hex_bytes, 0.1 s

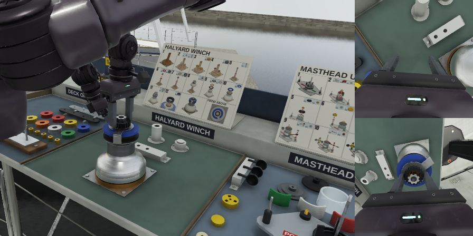R -138 313 749, 0 100 0, -57 0 -82, 52. L -211 418 951, 39 91 17, 39 0 -92, 80. Base. Camera 501, 3 37 93, 100 -8 0

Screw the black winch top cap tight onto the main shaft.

7FF8008007FC81AAA8A0E80080080080080080045C800800800
